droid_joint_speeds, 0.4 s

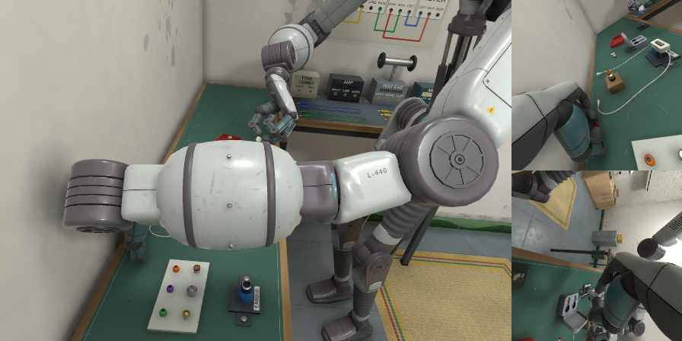R joints 23 50 -51 126 -118 38 88, 449 -26 103, 69 35 -63, -51 86 -8, 2, tips 24 39 134, 27 68 136, 9 54 84. L joints 50 23 -33 55 77 -78 -83, 747 198 1, 0 -4 -100, -4 100 -4, 10, tips 24 -37 133, 26 -80 135, 8 -54 93. Torso joints 562. Camera 668 675 489, -25 -80 -55, -97 24 9

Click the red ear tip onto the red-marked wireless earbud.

[0.00, 0.00, 0.00, 0.00, 0.00, 0.00, 0.00, 1.00, 0.000, 0.000, 0.000, 0.000, 0.000, 0.000, 0.000, 0.000, 0.000, 0.00, -0.01, 0.00, -0.02, 0.00, 0.00, -0.01, 0.95, 0.000, -0.010, 0.000, 0.001, 0.011, 0.000, 0.000, 0.000, 0.000, 0.000]
